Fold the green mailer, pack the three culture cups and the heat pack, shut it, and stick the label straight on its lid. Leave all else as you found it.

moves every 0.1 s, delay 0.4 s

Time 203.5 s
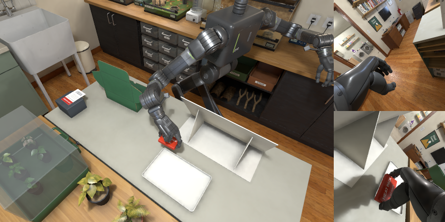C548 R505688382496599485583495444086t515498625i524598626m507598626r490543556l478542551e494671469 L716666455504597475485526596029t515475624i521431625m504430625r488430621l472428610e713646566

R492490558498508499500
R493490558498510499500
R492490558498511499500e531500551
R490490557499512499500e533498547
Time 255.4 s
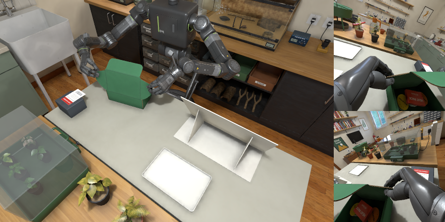C548 R405668474574557465458500409001t515537625i524551626m506554627r490540566l478539560e399674581 L481668447421557522526500596002t515461625i521446626m504442625r488437621l472447609e596668486

R501500505500509500500r500500497l501500497 L501500504500492500500
R503500508500517499500r500500497 L502500507500484501500m501507497
R505501513500524498500r500500497l500500498 L503501511500476501500t502483493
R507502515499528498500i498493497r500500497l500500498 L502502513500471502500
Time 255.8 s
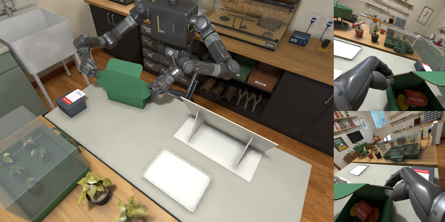C548 R405668473574557465458500409000t515540624i523551625m506555626r490540563l479539557e400675581 L481668447421557522526500597000t515460624i521447625m504444625r488438621l472449609e596668485

R509503515498529498500 L502502515500470503500
R510503514498528498500t503518493m498488494r500501498l500501498 L501502516500472503500
R512503513498525498500 L499502517500475503500
R514502512498522498500 L497502518500478503500
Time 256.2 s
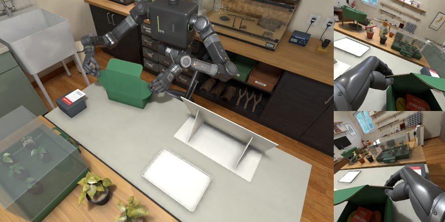C548 R407668477562556445434500425000t515540624i523551625m507555626r490540559l479539554e400680591 L482668449417556498498501600000t515459623i521448625m504443626r488438621l472449609e592676488

R516502511498518498500m498487493r499501499l500501499 L495502519499481503500e462518507
R517502509498515499500 L492502519499485502500t504484494m500510496r500503499
R519502506498512499500 L490502517499488502500
R521502504498510499500r500502499l500501499 L487502516499490502500
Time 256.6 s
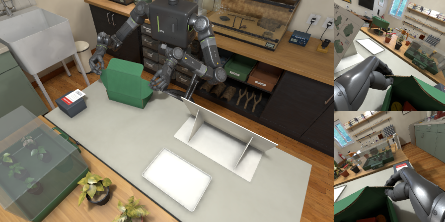C548 R410669481541552425412500452000t515540624i523551625m507556626r491540557l479540552e408689594 L482669454420552469464500593000t514459623i521448625m504442626r488436621l472449609e578687492

R520502501499509499500 L486501514499492501500
R519502499499507499500 L485501512500493501500
R518502496500506500500i498490496m500491495 L486501509500494500500
R517502496501505500500 L486501508500495500500i499512495m500505497r500500501
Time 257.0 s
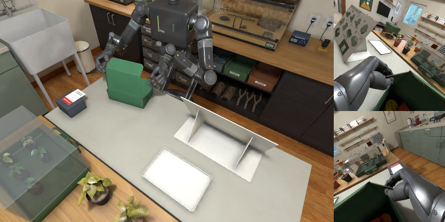C548 R415670484527549417405499469000t515540624i523552625m506554625r490542556l478541551e416696593 L480670460426549454447500585000t515459623i521446625m504445626r488439620l472449609e565692495

R517501495501504500500i498491496m499492496 L486501507500496499500
R516501494501502500500 L486501506500498499500i499512496
R514501494t499519492 L489501504
R510502495501498499500 Lt499483493r500502500
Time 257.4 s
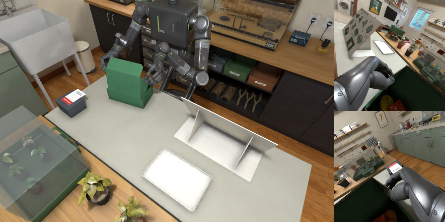C548 R420670484518548414402499479000t518539624i524554626m507553625r490543556l478542551e423700588 L475670463430548446439500579000t517460624i521445626m504447625r488439620l472449609e555694497

Rt497518493
L495501501501503500500
Lt497484494r500502500
R509502496t497517493i498488496 L495501502e498504505
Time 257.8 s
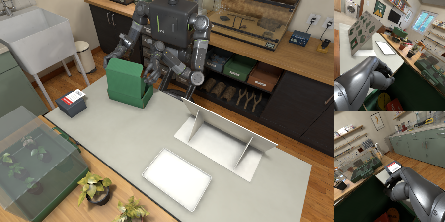C548 R423670483513548413401499484001t518539624i524556626m505554625r490543556l478542551e427701585 L473670464433547443435501576001t518460624i520442626m503445625r488440621l472449609e550694498

R512502498501497500500t496516494m500492496 L494502504501504499500t497486494i500513495e498506508
R515503499501498500500t496515494i498489496 L494503505501505499500t497487495m501505498r500501500e499508510
R515504500t495515494 L495503505t496487495e501508510
R514505501501498499500t495514494i498488496 L496505505501506500500r500501500e504507509
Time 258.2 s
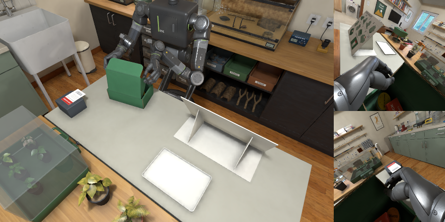C548 R423670483513548413401500485001t518539624i524556626m505554625r490543556l478542551e427701585 L473670464433547443435500576001t517460624i520443627m503445625r488442621l472449609e550694498

R513508502501498499500 L496507504500507500500e508506506
R512510502501499499500t495514495 L496510503500507500500t496487495r500501500e511504503
R510512501501499500500t495513495m501492496 L495511502501507499500
R510512500501499500500 L494512501501507499500r500501500
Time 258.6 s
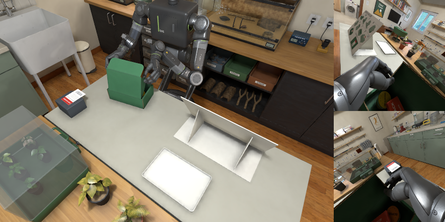C548 R425671484511548413401499487002t517539624i524558626m505555626r490543556l478542551e429702586 L473671465433548444436500577002t517461624i520442626m503445626r488443621l472449609e549697502

R509513500502500499500t501514495m500492496e504503505 L494513499501508499500t497487495
R509512499502501499500 L495513497501508499500
R508513499502501499500 L495513496502509499500
R508514498502501499500t502516494 L495514496502508499500
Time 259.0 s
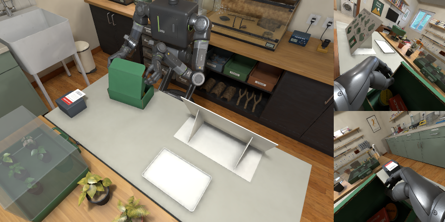C548 R427674487508547412400499491003t516539624i524558627m507555626r490543556l478542551e432704588 L473673466430547446439501579004t515461624i520441627m504445626r488444621l472449609e553698503

R507514498502500499500 L495514496501508499500
R506514498502500500500 L495515496501508499500
R505515498502501500500 L496515496501508499500
R505513497 L496513497
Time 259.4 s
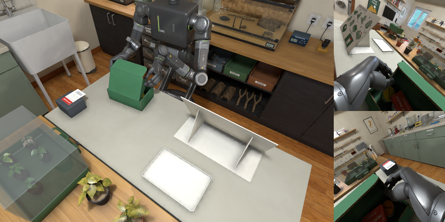C548 R428677488503547412400500496003t516538624i525558627m506555626r490543556l478542551e434705589 L474677464427547451444500583004t514462624i520441627m504445625r488444621l472449609e559699503

hold
hold
Lt500486495m501503498r500501500
hold
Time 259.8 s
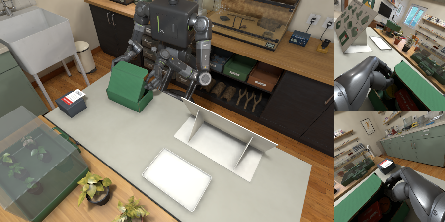C548 R429681489499547412400499500003t516538624i525558627m506554625r490543556l478542551e436706591 L474681463424547454448501586004t513462624i520441627m504446625r488444621l472449609e563699504

R503504497t502519493i497486495m500491496 Lt500489497i500511497m500503499
R502504499t502521491i497484494m499490495 L497502500t500497499i500504499m500501500
R501505500 L499502499t500501500i500499500m499500500r500498500l500499500
R501506501t502521491m499489494 L502501498501503499500t500501500i499499500m500498500r500497500l500498500
R502506501 L505500498t500499500i500501500m500499500r500499500l500499500
R502506501 L508498499t500499500i500501500m500499500r500499500
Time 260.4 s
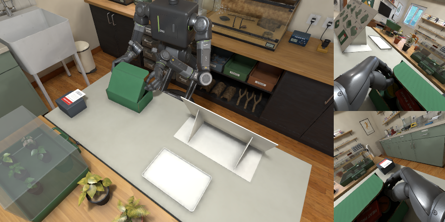C548 R429682489499547412400499500003t516539624i525558627m507554626r490543556l478542551e437707592 L474682463424547455449500586004t513462624i521440627m504446625r488445621l472449609e565699504

R502507501 L511496502t500502499i500499499m500498500r500498500l500498500e512496496
R502507501 L516491507t500508500i500493499m500491500r500492500l500491500
R502508501 L520487510500502499500t500502500i500499499m500498500r500498500l500494500
R501508501502499499500 L524483507501506498500t501505500i500497499m500494500r500495500l500491500
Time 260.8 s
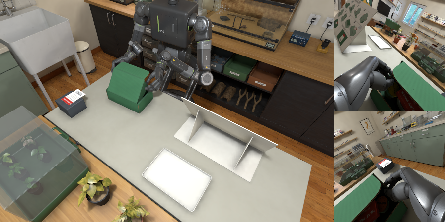C548 R429682490500547412400499500001t518539624i527557626m507554625r490543556l478542551e437707594 L475682462424548457451500587007t514463625i520439627m504444625r488443621l473448609e567699504

R501509501 L525481501502510497500i500500499m500498500l500492500
R500509500t497521491i495488495m499492496 L519476495503516495500t501504498i501494500m500491500r500491500l500491500
R500508500 L507473493505521493500t501501499i501499500m500498500r500497500l500495500e525467472
L498469490505525490500t501505500i500495500m500494500r500494500l500493500e518460466
